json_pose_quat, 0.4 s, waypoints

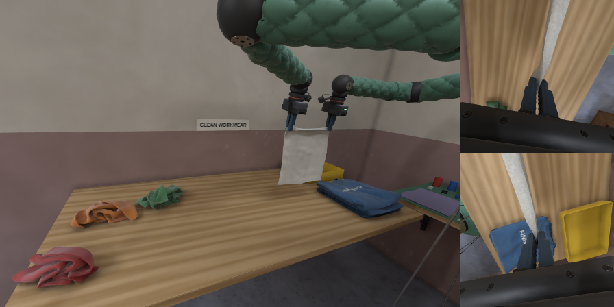R 662 52 397, 13 -1 -99, 99 -1 13, 6. L 660 302 399, 13 0 -99, -99 0 -13, 6. Base. Camera -75 927 531, 87 -40 -28, -40 -91 7
{"right": {"position": [0.662, 0.052, 0.397], "rotation": [0.050, 0.708, 0.703, 0.043], "gripper": 0.006}, "left": {"position": [0.660, 0.302, 0.399], "rotation": [0.048, -0.704, 0.707, -0.048], "gripper": 0.006}, "base": [0.000, 0.000, 0.000]}

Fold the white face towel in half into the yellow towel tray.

{"right": {"position": [0.673, 0.022, 0.398], "gripper": 0.003}, "left": {"position": [0.671, 0.273, 0.400], "gripper": 0.003}, "base": [0.000, 0.000, -0.001]}
